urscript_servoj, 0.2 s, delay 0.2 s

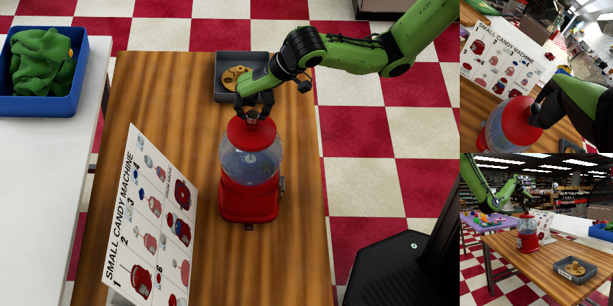R joints 11 17 113 -91 29, 516 -280 324, 0 0 -100, 89 -46 0, 15, tips 15 26 125, 16 66 125, 7 44 70, -10 41 62. Torso joints 897. Base. Camera 991 616 1406, -27 -58 -77, -91 41 1
servoj([0.2006, 0.2989, 1.9654, -1.5898, 0.5047])
rq_move(216)
set_thumb([0.015, 0.026, 0.125])
set_index([0.016, 0.066, 0.125])
set_middle([0.007, 0.044, 0.070])
set_ring([-0.010, 0.041, 0.062])
set_torso([0.897])
set_base([0.000, 0.000, 0.0000])

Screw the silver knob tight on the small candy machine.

servoj([0.2024, 0.2989, 1.9657, -1.5931, 0.5051])
rq_move(203)
set_thumb([0.005, 0.023, 0.124])
set_index([0.024, 0.070, 0.125])
set_base([0.000, 0.000, 0.0002])
